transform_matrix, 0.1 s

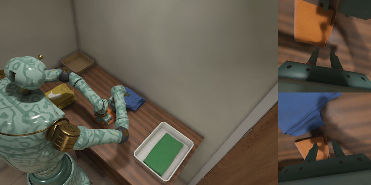R 503 -155 73, -4 -1 -100, 1 -100 1, 46. L 382 -151 73, 10 0 -100, 0 -100 0, 36. Base. Camera -138 -698 1249, 57 34 -75, 61 -78 10
right matrix: 0.999 0.010 -0.041 0.503 0.009 -1.000 -0.006 -0.155 -0.041 0.005 -0.999 0.073; gripper: 0.046
left matrix: 0.995 -0.003 0.098 0.382 -0.003 -1.000 -0.003 -0.151 0.098 0.003 -0.995 0.073; gripper: 0.036
base: 0.000 0.000 0.000

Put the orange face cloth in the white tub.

right matrix: 0.999 0.010 -0.041 0.502 0.010 -1.000 -0.006 -0.150 -0.041 0.006 -0.999 0.072
left matrix: 0.995 -0.003 0.098 0.382 -0.003 -1.000 -0.003 -0.145 0.098 0.003 -0.995 0.072
base: 0.000 -0.003 0.000
